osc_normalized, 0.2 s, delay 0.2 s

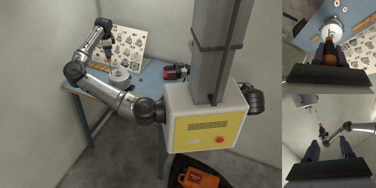R 452 60 1008, -2 100 0, -100 -2 0, 56. L 534 400 1121, 0 0 -100, 99 12 0, 29. Base. Camera -666 279 1922, 72 -3 -69, -9 -100 -4

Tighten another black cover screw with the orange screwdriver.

[0.000, 0.000, 0.000, 0.000, 0.000, 0.000, -0.19, 0.081, -0.002, 0.004, -0.001, 0.002, 0.656, 0.49, 0.000, 0.000, 0.000]
